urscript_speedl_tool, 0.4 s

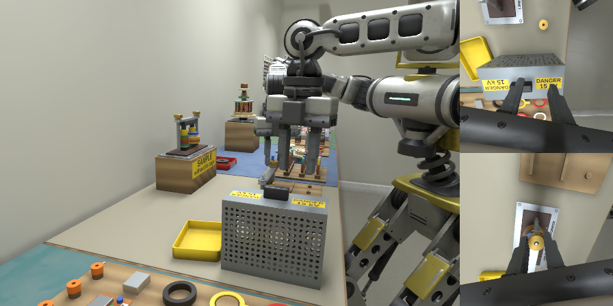R 125 204 812, 0 100 0, 100 0 8, 23. L 123 137 520, 0 100 0, 83 0 -55, 38. Base. Camera 335, 0 22 98, 100 -2 0

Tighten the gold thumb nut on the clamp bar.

speedl(in_tool([0.002, -0.001, -0.002, 0.00, 0.00, -1.64]), a=5) # right
rq_move(153) # right
speedl(in_tool([0.000, 0.000, 0.000, 0.00, 0.00, 0.00]), a=5) # left
rq_move(166) # left
set_base([0.000, 0.000, 0.000])
